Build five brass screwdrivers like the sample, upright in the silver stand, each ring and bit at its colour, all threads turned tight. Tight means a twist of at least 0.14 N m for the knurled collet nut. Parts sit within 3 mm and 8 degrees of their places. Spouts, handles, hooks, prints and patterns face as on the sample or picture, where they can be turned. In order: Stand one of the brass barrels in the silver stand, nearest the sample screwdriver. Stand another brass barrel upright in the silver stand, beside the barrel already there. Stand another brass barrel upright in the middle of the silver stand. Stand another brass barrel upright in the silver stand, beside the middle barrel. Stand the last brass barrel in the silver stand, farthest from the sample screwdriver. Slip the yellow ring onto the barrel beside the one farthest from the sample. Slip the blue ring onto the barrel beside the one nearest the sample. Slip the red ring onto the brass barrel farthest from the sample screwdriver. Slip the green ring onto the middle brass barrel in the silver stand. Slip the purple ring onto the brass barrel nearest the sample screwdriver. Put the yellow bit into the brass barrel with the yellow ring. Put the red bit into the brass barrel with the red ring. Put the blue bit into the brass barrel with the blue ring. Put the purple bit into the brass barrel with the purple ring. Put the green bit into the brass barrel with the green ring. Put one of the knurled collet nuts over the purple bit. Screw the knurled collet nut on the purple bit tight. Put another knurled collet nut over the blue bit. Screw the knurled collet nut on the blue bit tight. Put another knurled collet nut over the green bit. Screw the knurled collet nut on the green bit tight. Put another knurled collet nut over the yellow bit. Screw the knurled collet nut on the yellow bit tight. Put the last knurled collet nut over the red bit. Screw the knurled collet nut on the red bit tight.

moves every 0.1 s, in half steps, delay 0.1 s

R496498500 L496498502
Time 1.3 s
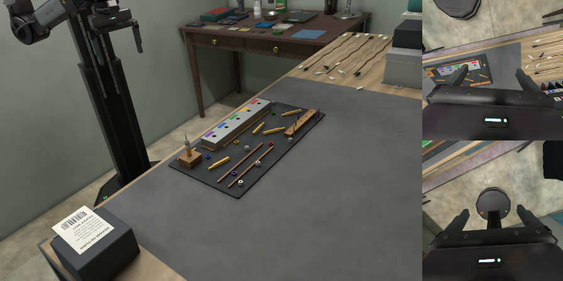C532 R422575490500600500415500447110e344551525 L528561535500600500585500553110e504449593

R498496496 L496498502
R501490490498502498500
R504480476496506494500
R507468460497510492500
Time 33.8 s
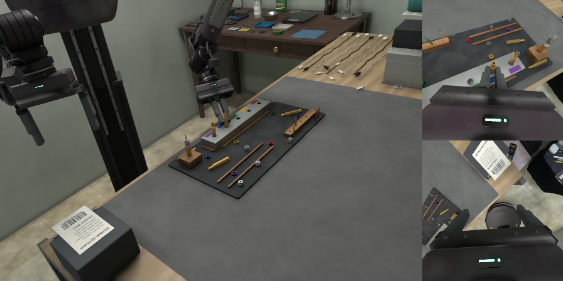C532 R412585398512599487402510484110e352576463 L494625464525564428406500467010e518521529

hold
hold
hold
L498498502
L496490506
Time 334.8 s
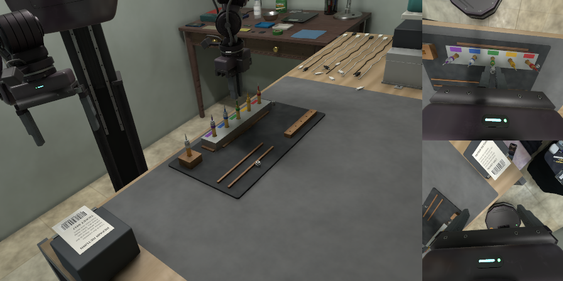C532 R412585398512599487402510484110e352576463 L504610475500600500565500576011e518501536

L498508502
L498508500
L498508500502500502500
L498508500506500504500
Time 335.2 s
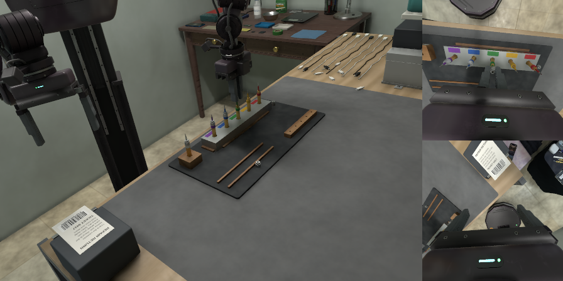C532 R412585398512599487402510484110e352576463 L504613475500600500566500576011e519502535

L498508500507500508500
L498508500509500511500
L500506500511500513500
L500506500511500513500
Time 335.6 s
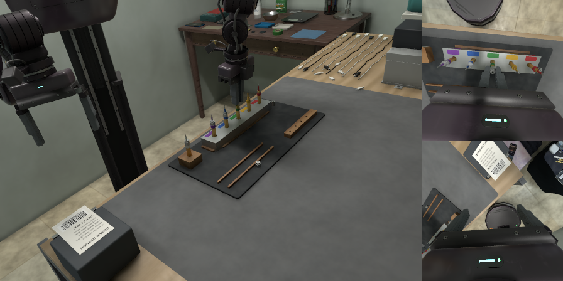C532 R412585398512599487402510484110e352576463 L504615474493600506566500575011e519506533

L498506502507500508500
L498506502
L496504502498500496500
L494502504493500490500
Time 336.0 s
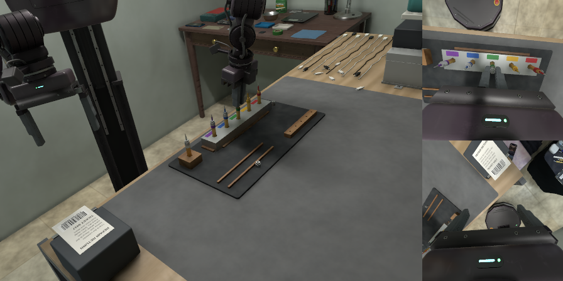C532 R412585398512599487402510484110e352576463 L504617474488599511566500575011e520510530

L494500506487500485500
L492498505485500485500
L494500504489500487500
L498504502494500494500
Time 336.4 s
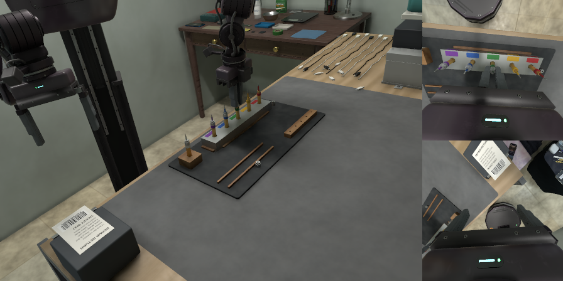C532 R412585398512599487402510484110e352576463 L503617475498600502566500576011e519506533

L500506500498500498500
L502504498
L500502500
hold
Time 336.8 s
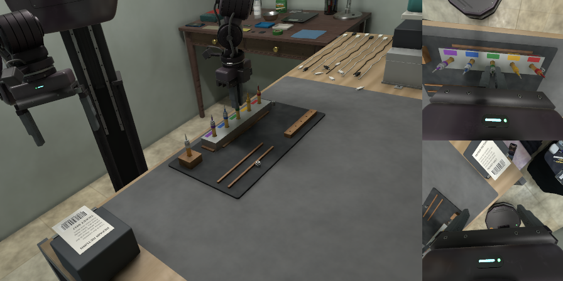C532 R412585398512599487402510484110e352576463 L504618475500600500566500575011e519506533

hold
hold
L500502500498530500500
L498502500498562500500
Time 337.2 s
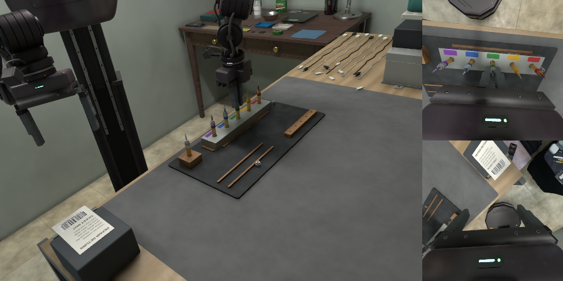C532 R412585398512599487402510484110e352576463 L504618475500600500568500573011e519506533

L498502502500586500500
L498502502500602498500
L498502502500606498500
L498502502500606500500
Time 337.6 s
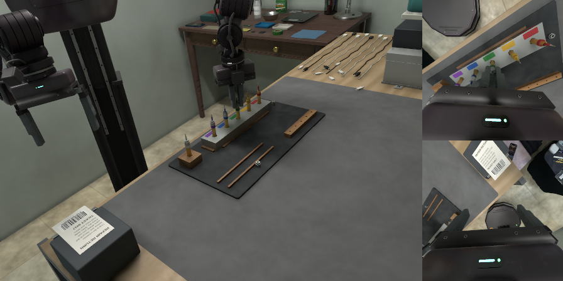C532 R412585398512599487402510484110e352576463 L503618475500600500599500515011e519505534

L500502502500608500500
L500502502500608500500
L500502502500608498500
L500502502500608498500
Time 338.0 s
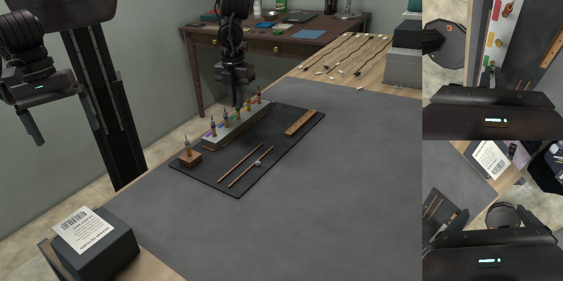C532 R412585398512599487402510484110e352576463 L503618475499600500578500438011e519505534

L500502502500608498500
L500502500500608498500
L500502500500608498500
L502502500500606500500
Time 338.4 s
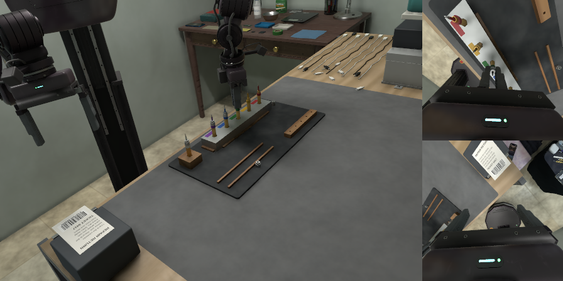C532 R412585398512599487402510484110e352576463 L503618475500600500508500400011e519505533

L502502500500606500500
L500502500498608498500
L500502500498608498500
L500502500500608498500
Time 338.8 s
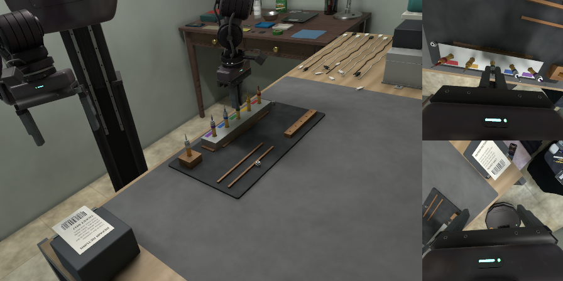C532 R412585398512599487402510484110e352576463 L503618475500600500434500425011e519506533

L500502500500608500500
L500502500500608500500
L500502500500608500500
L500502500498608498500
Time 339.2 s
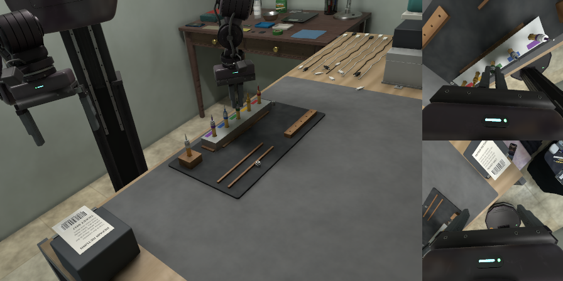C532 R412585398512599487402510484110e352576463 L503618475500600500400500497011e519506533

L500500500498608498500
L500500500500608500500
L500500500500606500500
L500500500500602498500
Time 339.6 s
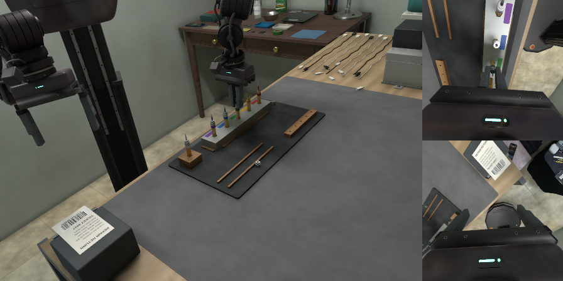C532 R412585398512599487402510484110e352576463 L503618475499600500430499571011e519506533

L500500500500590498500
L500500502500568498500
L500500502498538498500
hold
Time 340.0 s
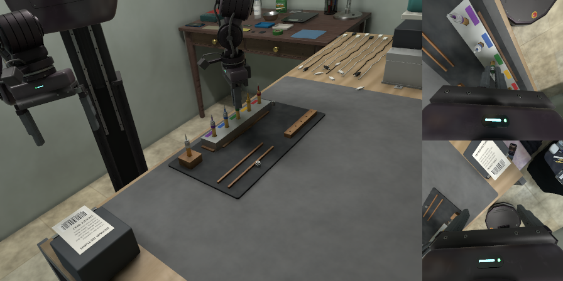C532 R412585398512599487402510484110e352576463 L503618475500600500481500598011e519506533

L500500500500502500500
hold
hold
L498500502500500498510
